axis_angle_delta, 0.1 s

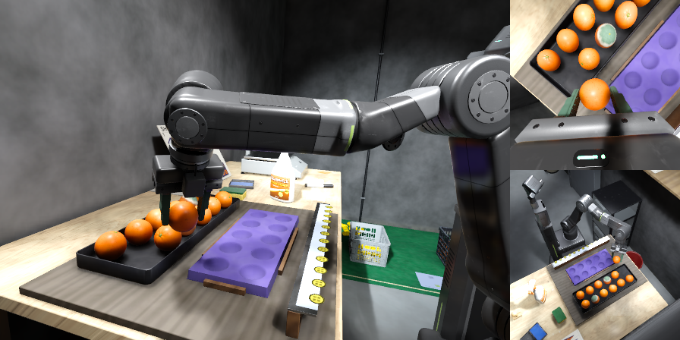R 220 -617 130, -24 -29 -93, -77 64 0, 56. Base. Camera 628 -317 319, -91 -36 -19, -37 93 5

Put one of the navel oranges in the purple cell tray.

position: -1.7 4.3 -0.8; rotation: 0.87 0.15 -0.47 0.3; gripper: 5.2
base: 0.0 0.0 0.0
